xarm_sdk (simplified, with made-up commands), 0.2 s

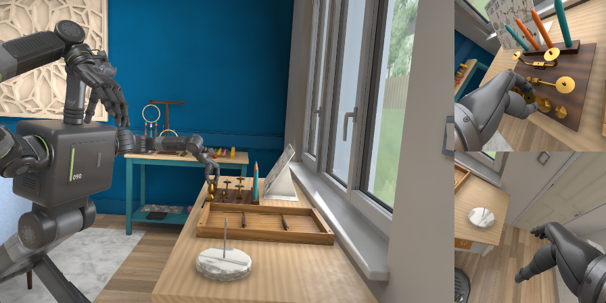R 354 -192 445, 1 -1 -100, 100 0 1, 96, tips 15 -12 123, 21 106 124, 4 106 125, -13 107 122, -28 104 102. L 281 637 112, 0 0 -100, -42 -91 0, 18, tips 16 -31 124, 23 -62 125, 6 -65 125, -10 -41 57, -22 -41 52. Base. Camera 939 -850 499, -36 92 -14, 93 37 5
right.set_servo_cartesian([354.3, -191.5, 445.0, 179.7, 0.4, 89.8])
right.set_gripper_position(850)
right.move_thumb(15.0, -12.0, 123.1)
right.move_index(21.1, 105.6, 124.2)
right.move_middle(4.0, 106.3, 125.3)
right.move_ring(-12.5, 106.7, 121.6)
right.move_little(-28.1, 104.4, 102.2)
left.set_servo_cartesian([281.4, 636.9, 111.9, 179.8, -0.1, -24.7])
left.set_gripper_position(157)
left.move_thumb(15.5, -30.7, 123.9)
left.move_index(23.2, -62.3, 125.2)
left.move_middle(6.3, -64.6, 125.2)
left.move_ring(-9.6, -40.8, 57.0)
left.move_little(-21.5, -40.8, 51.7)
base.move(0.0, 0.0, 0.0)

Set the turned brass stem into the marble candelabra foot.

right.set_servo_cartesian([354.2, -192.4, 444.9, 179.6, 0.3, 89.8])
left.set_servo_cartesian([292.3, 632.1, 145.8, 179.8, -0.1, -29.7])
left.set_gripper_position(22)
left.move_thumb(15.5, -38.8, 121.9)
left.move_index(23.3, -58.5, 124.2)
left.move_middle(6.1, -59.5, 123.5)
left.move_ring(-10.6, -41.8, 56.1)
left.move_little(-21.5, -41.8, 50.8)
